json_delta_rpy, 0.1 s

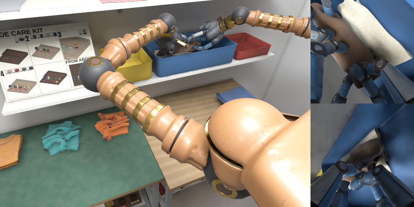R 896 -113 454, 62 43 -65, -72 0 -69, 10, tips 0 -6 176, -21 0 141, -3 23 181, -62 0 179. L 895 51 454, 64 -37 -67, -72 0 -69, 9, tips 0 0 172, 62 1 179, 0 -29 180, 21 0 141. Base. Camera -95 491 920, 73 -26 -64, -33 -94 1

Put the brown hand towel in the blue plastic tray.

{"right": {"position": {"x": -1.9, "y": 0.0, "z": -4.8}, "rotation": {"roll": 0.0, "pitch": 1.5, "yaw": 0.3}, "grip": 0.00}, "left": {"position": {"x": -2.1, "y": -0.4, "z": -5.0}, "rotation": {"roll": -0.1, "pitch": 1.7, "yaw": 0.0}, "grip": 0.00}}
